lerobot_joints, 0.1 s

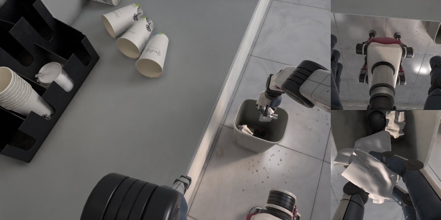R joints 57 34 -3 35 -118 29 92, 325 -594 405, -1 0 -100, 99 10 -1, 0, tips 0 4 141, 23 -15 139, 0 16 152, -23 -15 139. L joints 137 17 73 107 121 77 -9, 460 11 1028, 0 0 -100, 0 -100 0, 126, tips 0 76 145, 23 -74 147, 0 -74 147, -23 -74 147. Torso joints 154. Camera 402 -16 1486, 31 -33 -89, -89 -42 -15
{"right_j1.pos": 56.6, "right_j2.pos": 33.6, "right_j3.pos": -3.2, "right_j4.pos": 35.0, "right_j5.pos": -118.0, "right_j6.pos": 28.8, "right_j7.pos": 92.5, "right_grip.pos": 0, "right_thumb_x.pos": 0.0, "right_thumb_y.pos": 4.4, "right_thumb_z.pos": 140.6, "right_index_x.pos": 23.0, "right_index_y.pos": -14.9, "right_index_z.pos": 138.6, "right_middle_x.pos": 0.0, "right_middle_y.pos": 16.5, "right_middle_z.pos": 152.0, "right_ring_x.pos": -23.0, "right_ring_y.pos": -14.6, "right_ring_z.pos": 138.6, "left_j1.pos": 136.8, "left_j2.pos": 17.2, "left_j3.pos": 73.4, "left_j4.pos": 106.7, "left_j5.pos": 120.8, "left_j6.pos": 77.0, "left_j7.pos": -8.9, "left_grip.pos": 100, "left_thumb_x.pos": 0.0, "left_thumb_y.pos": 75.7, "left_thumb_z.pos": 144.9, "left_index_x.pos": 23.0, "left_index_y.pos": -74.1, "left_index_z.pos": 146.5, "left_middle_x.pos": 0.0, "left_middle_y.pos": -74.1, "left_middle_z.pos": 146.5, "left_ring_x.pos": -23.0, "left_ring_y.pos": -74.1, "left_ring_z.pos": 146.5, "t1.pos": 153.8}

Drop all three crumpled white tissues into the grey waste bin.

{"right_j1.pos": 56.4, "right_j2.pos": 33.6, "right_j3.pos": -2.8, "right_j4.pos": 34.8, "right_j5.pos": -117.7, "right_j6.pos": 28.4, "right_j7.pos": 92.0, "right_grip.pos": 0, "right_thumb_x.pos": 0.0, "right_thumb_y.pos": 22.0, "right_thumb_z.pos": 127.3, "right_index_x.pos": 23.0, "right_index_y.pos": -14.5, "right_index_z.pos": 137.8, "right_middle_x.pos": 0.0, "right_middle_y.pos": -17.9, "right_middle_z.pos": 136.2, "right_ring_x.pos": -23.0, "right_ring_y.pos": -14.5, "right_ring_z.pos": 138.5, "left_j1.pos": 136.8, "left_j2.pos": 17.1, "left_j3.pos": 73.4, "left_j4.pos": 106.7, "left_j5.pos": 120.9, "left_j6.pos": 77.0, "left_j7.pos": -8.9, "left_grip.pos": 100, "left_thumb_x.pos": 0.0, "left_thumb_y.pos": 75.7, "left_thumb_z.pos": 144.9, "left_index_x.pos": 23.0, "left_index_y.pos": -74.1, "left_index_z.pos": 146.5, "left_middle_x.pos": 0.0, "left_middle_y.pos": -74.1, "left_middle_z.pos": 146.5, "left_ring_x.pos": -23.0, "left_ring_y.pos": -74.1, "left_ring_z.pos": 146.5, "t1.pos": 154.0}
